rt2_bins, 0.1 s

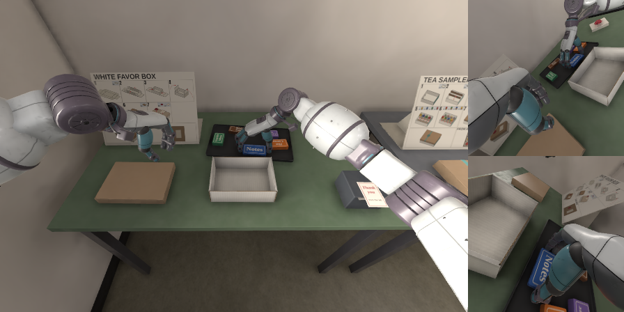R 804 -88 804, 0 0 -100, 11 99 0, 101, tips 21 -3 154, 30 117 155, 6 119 155. L 630 221 966, 1 0 -100, -90 44 -1, 31, tips 21 -33 153, 30 -84 154, 6 -84 155. Base. Head 0 47. Camera 218 0 1384, 68 0 -73, 0 -100 0

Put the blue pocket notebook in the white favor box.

0 128 128 128 128 128 128 50 128 128 128 128 128 128 128 127 128 128 128 128 128 128 128 189 128 128 128 128 128 128 128 128 128 128 128 128 128 128
